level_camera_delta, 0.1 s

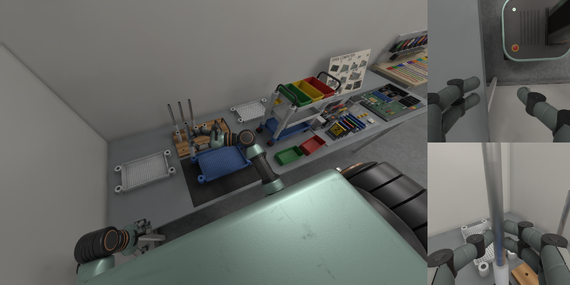R -97 499 368, -98 17 14, 14 0 99, 8, tips 0 -13 144, 12 12 146, -12 11 146. L -272 692 17, 13 99 9, 28 5 -96, 46, tips 0 32 146, 12 -31 147, -12 -31 147. Base. Head -22 55. Camera 755, 0 82 57, 100 0 0

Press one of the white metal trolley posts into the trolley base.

R500510500499500499492t500533479i500471484m500474486 L500500500500500500499t500500500i500499500m500500500 B500500500 E500500
